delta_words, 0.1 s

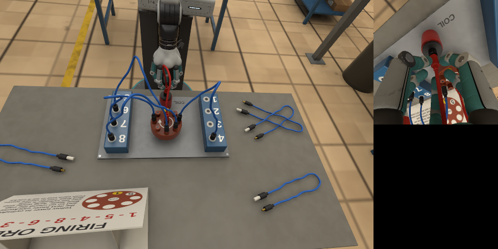R -9 593 564, 1 97 -23, 12 -23 -97, 31, tips 0 -23 147, 23 -7 147, 14 19 147, -14 19 146, -22 -7 146. Base. Camera 1537, 10 84 54, 99 -12 0

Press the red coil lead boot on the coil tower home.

R down 2 near 1 tipaway 0 open 1t500500500i500500500m500500500r499501501l500500500 B500500500
